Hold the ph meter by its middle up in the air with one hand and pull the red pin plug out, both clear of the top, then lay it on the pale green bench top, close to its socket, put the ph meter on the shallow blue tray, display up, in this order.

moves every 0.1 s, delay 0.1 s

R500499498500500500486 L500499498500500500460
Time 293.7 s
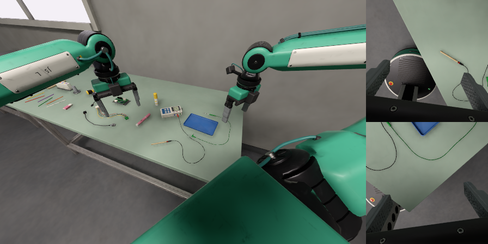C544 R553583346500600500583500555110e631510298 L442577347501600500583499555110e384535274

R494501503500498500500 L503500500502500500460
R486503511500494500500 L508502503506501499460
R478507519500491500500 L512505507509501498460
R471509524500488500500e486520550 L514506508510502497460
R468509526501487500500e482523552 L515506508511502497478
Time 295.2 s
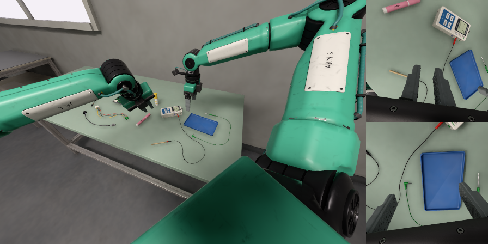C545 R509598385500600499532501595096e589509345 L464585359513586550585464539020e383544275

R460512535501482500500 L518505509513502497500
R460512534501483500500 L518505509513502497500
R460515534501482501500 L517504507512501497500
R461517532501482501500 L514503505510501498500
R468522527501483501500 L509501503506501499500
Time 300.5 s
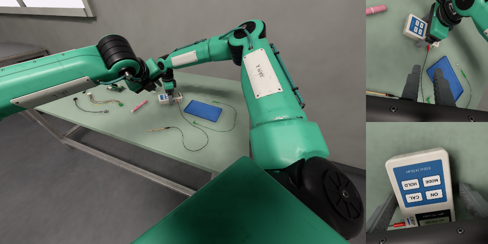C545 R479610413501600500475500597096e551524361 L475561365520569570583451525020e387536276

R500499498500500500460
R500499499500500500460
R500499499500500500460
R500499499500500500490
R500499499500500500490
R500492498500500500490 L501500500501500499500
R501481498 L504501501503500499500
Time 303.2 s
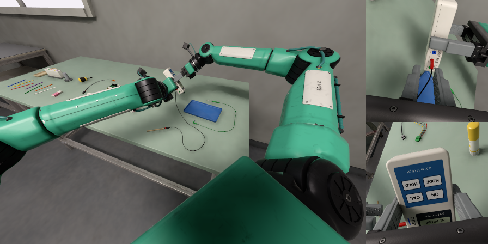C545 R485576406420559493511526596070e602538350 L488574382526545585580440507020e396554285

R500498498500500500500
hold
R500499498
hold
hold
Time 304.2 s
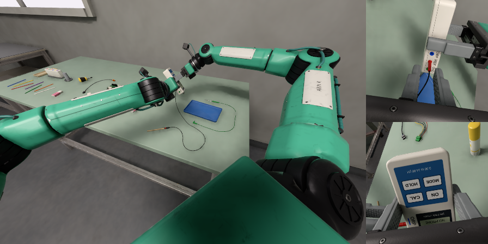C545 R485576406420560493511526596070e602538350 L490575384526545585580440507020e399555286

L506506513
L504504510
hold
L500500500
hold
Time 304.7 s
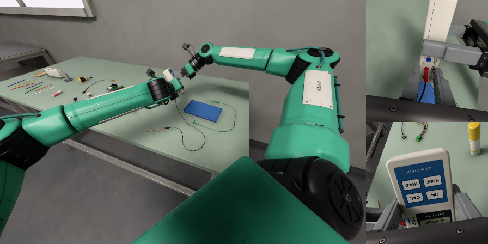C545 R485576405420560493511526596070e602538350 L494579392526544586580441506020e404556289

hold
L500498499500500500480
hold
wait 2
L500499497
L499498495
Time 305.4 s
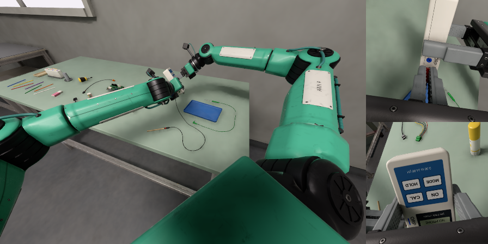C545 R485576405420560493511526596070e602538350 L494579392526545586580441507004e404556289

L499497491
L499495486
L498494483
L498495484
L498496488
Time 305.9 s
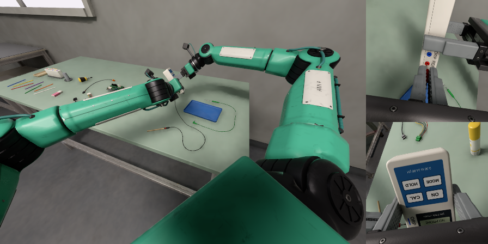C545 R485576405420560493511526596070e602538350 L493577387526544586580441506004e402556288

L499497493
hold
hold
L500506498499502505500
L500513498498504510500
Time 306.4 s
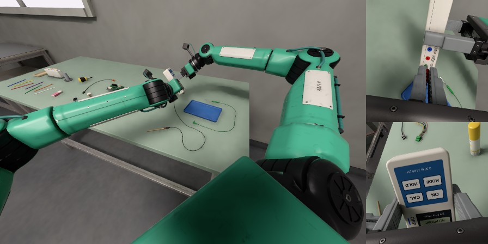C545 R485576405420560493511526596070e602538350 L493577385526545586580441507004e400555287

L500518498498505514500
L500520499498506516500
L499521499497506517500
L499522498497506517500
L499521498497506517500
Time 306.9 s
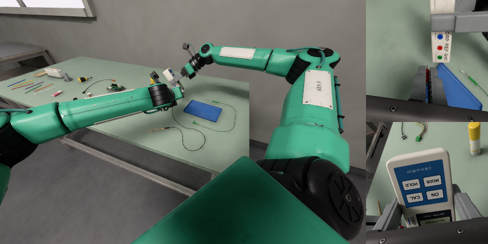C545 R485576405420560493511526596070e602538350 L493586385521554582593463500004e403550288

L499522498497506517500
L500522498497506517500
L499524498498505516500
L499524498498504512500
L499522498498503509500
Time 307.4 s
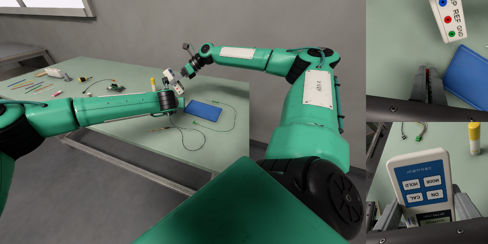C545 R485576405420560493511526596070e602538350 L493599384512562577599492491004e410546291

L499517498499502505500
L500511499
L500505499
L500501498
hold
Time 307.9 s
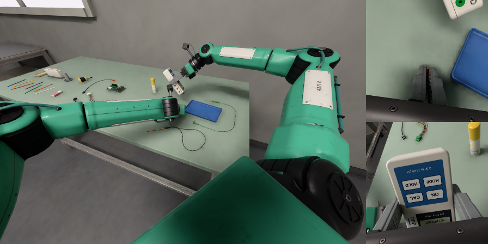C545 R485576405420560493511526596070e602538350 L493607385509565576599500488004e413548292

hold
hold
L500499499500500500519
hold
hold
hold
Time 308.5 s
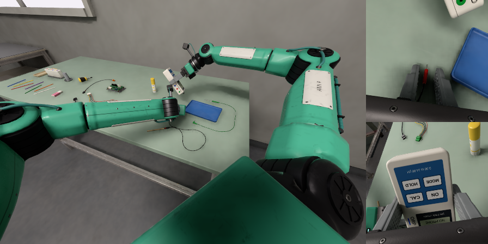C545 R485576405420559493511526596070e602538350 L493608384509565576599500488023e413548292

R501499498500500499500 L500497498
R507503495500501495500 L499490495
R514508492500503490500 L498481491
R520512489499504486500 L495472484
R523514487499504484500 L492466479
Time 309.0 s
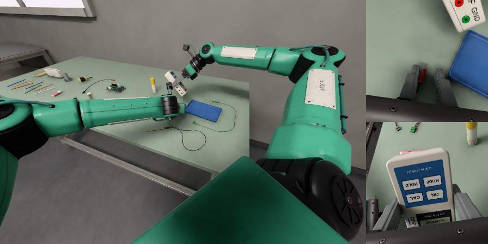C545 R489579404426567495516525595070e603536349 L492603382509565576599500488023e412545291

R524515487499503483500 L488465474
R524515487499504482500 L484467472
R524514487499504482500 L483469472
R524514487500504482500 L484472473
R525514488500504482500 L486476477
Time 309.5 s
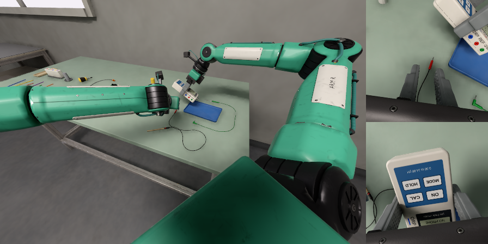C545 R500587398447585498529521594070e606531345 L486587370509564576599500488023e401533284

R525514487499504483500 L489481482
R525514487499504483500 L494489489
R525514487499504482500
R525513487499504482500
R525512487499504483500
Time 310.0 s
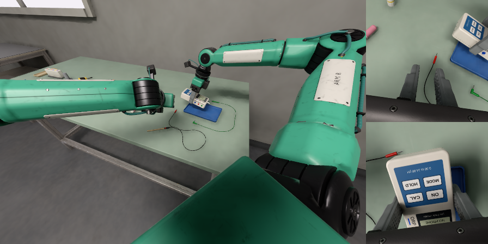C545 R515596392478598500542509590070e606526344 L481580363509564576599500488023e395528279

R523510488500503484500
R519508490500502486500
R511504493500501492500
hold
hold
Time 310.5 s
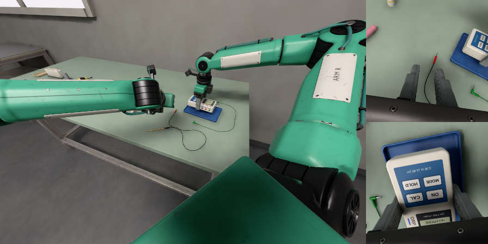C545 R524601387500600500547500588070e603522343 L481580363509565576599500488023e395528279

hold
hold
hold
R499498499
hold
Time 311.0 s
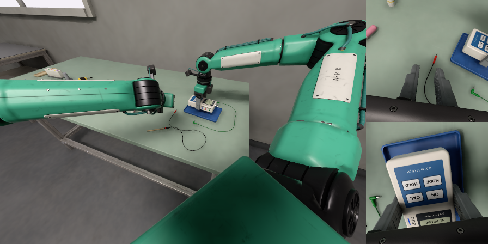C545 R524601387500600500547500588070e603522343 L481580363509565576599500488023e395528279

R499498499
hold
hold
hold
hold
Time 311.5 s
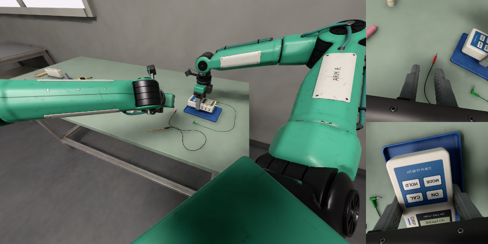C545 R524601388500600500547500588070e603522343 L481580363509565576599500488023e395528279

hold
hold
hold
hold
hold
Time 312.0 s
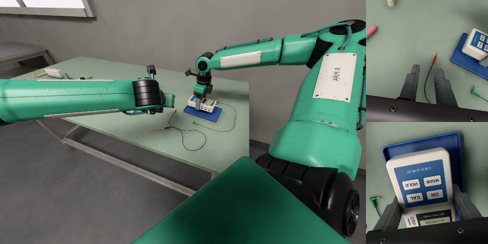C545 R524601388500600500547500588070e603522343 L481580363509565576599500488023e395528279

hold
hold
R501506499500500499500
R502513500
R502516500
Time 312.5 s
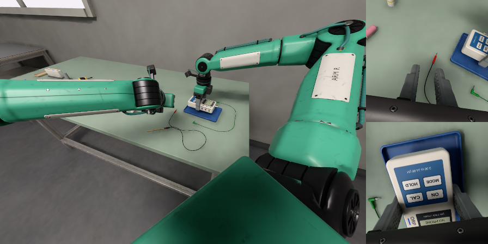C545 R524602388500600500547500588070e603522344 L481580363509565576599500488023e395528279

R501513500
R500509499
R500506498
hold
hold
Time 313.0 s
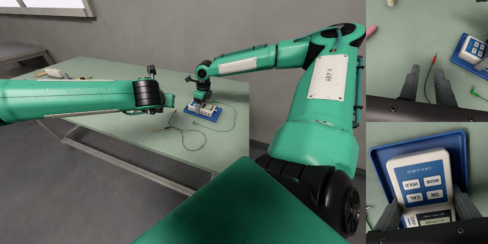C545 R525609388500600500547500588070e602523345 L481580363509565576599500488023e395528279

hold
hold
hold
R500500499500500500510
R500500499500500500507
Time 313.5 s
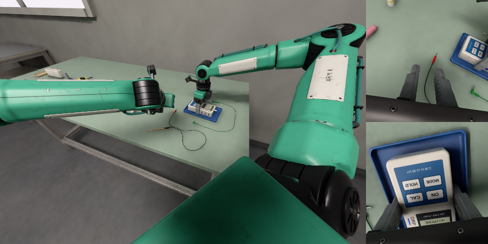C544 R525609388500600499547500588070e602524345 L481580363509565576599500488023e395528279

hold
hold
hold
R500492499
R500480499
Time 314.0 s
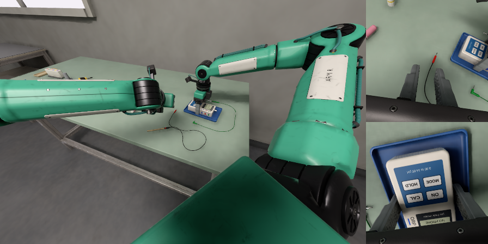C544 R525609388500600500547500588077e602524345 L481580363509565576599500488023e395528279

R500465499
R500455498
R499450499
R499451499500500499500
R499456499
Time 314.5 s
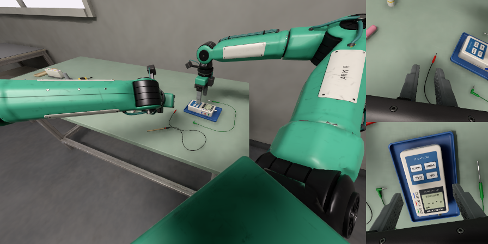C544 R525589388500600500547500588077e604519342 L481580363509564576599500488023e395528279

R500463499
R500476499
hold
R500498499
hold
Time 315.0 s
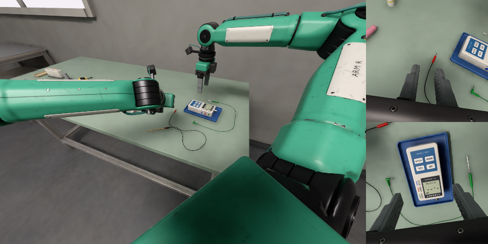C544 R525576389501600499547500588077e603514339 L481580363509565576599500488023e395528279

hold
hold
hold
hold
hold
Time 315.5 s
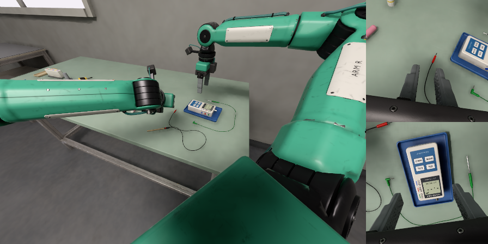C545 R525576389501600499547500588077e603514339 L481580363509565576599500488023e395528279

hold
hold
hold
hold
hold
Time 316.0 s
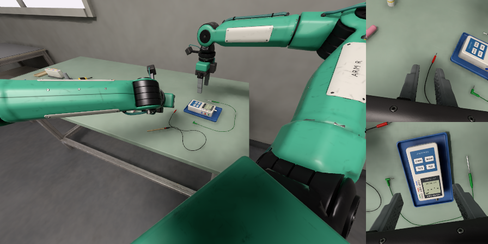C545 R525576389501600499547500588077e603514339 L481580363509565576599500488023e395528279

hold
hold
hold
hold
hold
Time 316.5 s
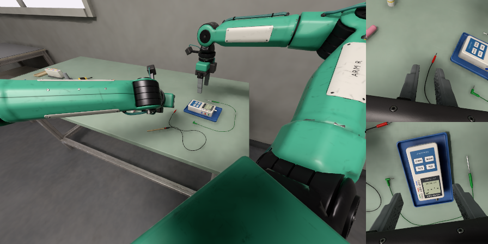C545 R525576389501600499547500588077e603514339 L481580363509565576599500488023e395528279

hold
hold
hold
hold
hold
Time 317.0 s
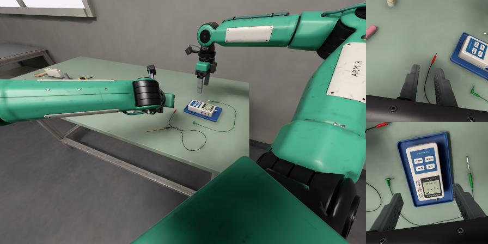C545 R525576389501600499547500588077e603514339 L481580363509565576599500488023e395528279

hold
hold
hold
hold
hold
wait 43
done
